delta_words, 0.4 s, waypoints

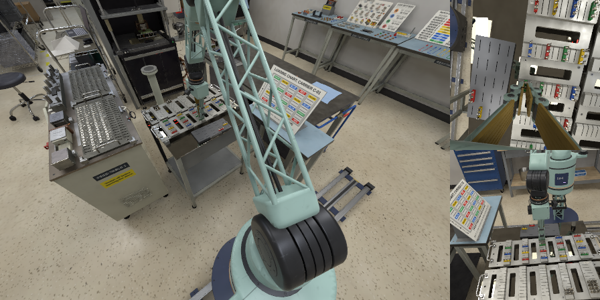R -160 725 901, 0 100 0, -61 0 79, 6. Camera 795, 0 77 64, 100 0 0

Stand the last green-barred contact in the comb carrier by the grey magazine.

R right 0 open 15
